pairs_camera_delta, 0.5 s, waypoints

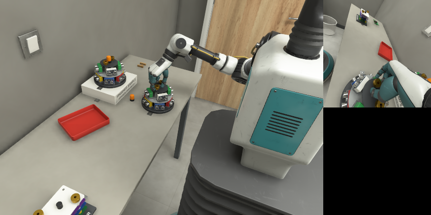R -17 -98 1103, -7 77 63, -83 31 -46, 17, tips 15 24 124, 15 69 125, 6 43 74, -10 40 66, -22 39 59. Base. Camera 737, 7 -78 -63

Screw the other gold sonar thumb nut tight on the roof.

position x=+0 y=-1 z=-1 rotation rx=+0.4 ry=-11.0 rz=-8.6 grip=+1 thumb thumb_x=+0 thumb_y=+1 thumb_z=+0 index index_x=+1 index_y=+0 index_z=+0 middle middle_x=+0 middle_y=+0 middle_z=+0 ring ring_x=+0 ring_y=+0 ring_z=+0 little little_x=+0 little_y=+0 little_z=+0 | base forward=+0 left=+0 turn_left=+0.0
